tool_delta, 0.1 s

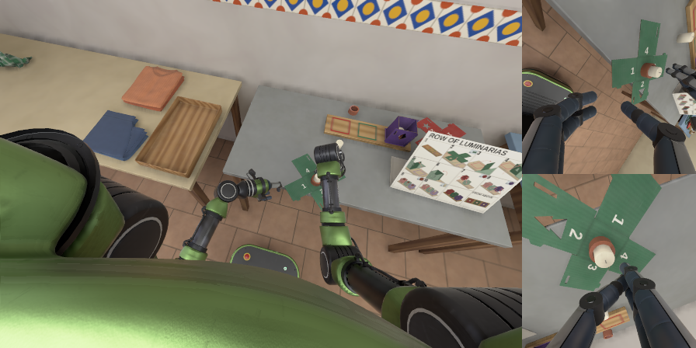R 283 795 405, -3 94 35, -87 -20 45, 0, tips 0 22 141, 12 24 158, -12 24 158. L 51 769 296, 50 85 17, 80 -53 27, 33, tips 0 25 145, 12 -25 146, -12 -24 147. Base. Camera 908, 0 90 45, 100 0 0

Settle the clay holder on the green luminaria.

R486512503514497488500t500514488i500492499m500493500 L500500500500500500499t500500500i500500500m500500500 B500500500
